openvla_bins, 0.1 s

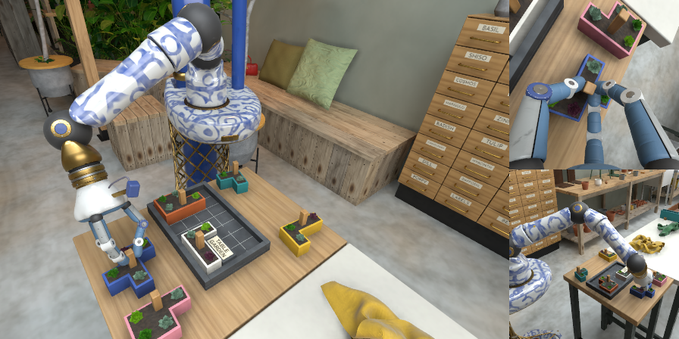R -246 165 544, 35 93 11, -74 34 -57, 6, tips 0 -21 146, 6 3 146, -5 3 146. Base. Camera 522, 5 -82 -57

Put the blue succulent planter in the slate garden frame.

128 126 128 128 128 128 31 128 128 128 128 128 128 128 128 128 128 128 128
